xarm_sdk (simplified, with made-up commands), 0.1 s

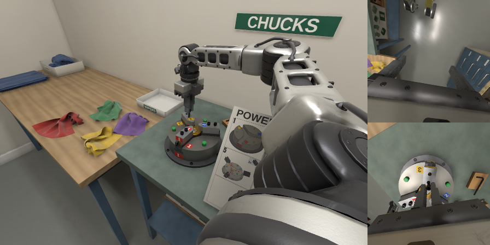R 431 -547 1009, -1 0 -100, -15 -99 0, 12. L 357 188 1307, 0 0 -100, 0 100 0, 110. Base. Head -53 36. Camera 93 -70 1358, 49 -65 -58, -79 -61 0
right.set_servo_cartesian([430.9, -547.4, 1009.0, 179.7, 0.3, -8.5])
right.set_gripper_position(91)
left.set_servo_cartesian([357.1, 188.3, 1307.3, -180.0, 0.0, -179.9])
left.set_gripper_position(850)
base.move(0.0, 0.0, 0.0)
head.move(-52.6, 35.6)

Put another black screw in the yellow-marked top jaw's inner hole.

right.set_servo_cartesian([430.8, -547.4, 1002.0, 179.7, 0.3, -8.4])
right.set_gripper_position(3)
left.set_servo_cartesian([357.0, 188.3, 1307.1, -180.0, 0.0, -179.9])
head.move(-52.6, 35.5)
